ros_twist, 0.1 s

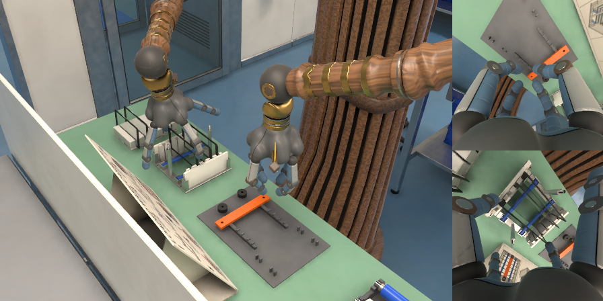R 528 -17 115, -25 -5 -97, -17 98 -1, 146, tips 0 -86 179, 136 0 166, 0 80 179, -127 0 171. L 428 297 148, 0 0 -100, 98 18 0, 37, tips 0 28 179, 28 0 179, 0 -28 178, -28 0 179. Base. Camera 945 1001 928, -38 -69 -62, -87 49 0

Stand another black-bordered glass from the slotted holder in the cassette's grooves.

right_twist: {linear: {x: -0.004, y: 0.000, z: -0.050}, angular: {x: 0.00, y: 0.00, z: 0.00}}
right_gripper: {position: 0.131}
right_thumb: {thumb_x: 0.000, thumb_y: 0.000, thumb_z: 0.000}
right_index: {index_x: 0.000, index_y: 0.000, index_z: 0.000}
right_middle: {middle_x: 0.000, middle_y: 0.000, middle_z: 0.000}
right_ring: {ring_x: 0.000, ring_y: 0.000, ring_z: 0.000}
left_twist: {linear: {x: 0.000, y: 0.000, z: 0.000}, angular: {x: 0.00, y: 0.00, z: 0.00}}
left_gripper: {position: 0.037}
left_thumb: {thumb_x: 0.000, thumb_y: 0.000, thumb_z: 0.000}
left_index: {index_x: 0.000, index_y: 0.000, index_z: 0.000}
left_middle: {middle_x: 0.000, middle_y: 0.000, middle_z: 0.000}
left_ring: {ring_x: 0.000, ring_y: 0.000, ring_z: 0.000}
cmd_vel: {linear: {x: 0.000, y: 0.000}, angular: {z: 0.00}}
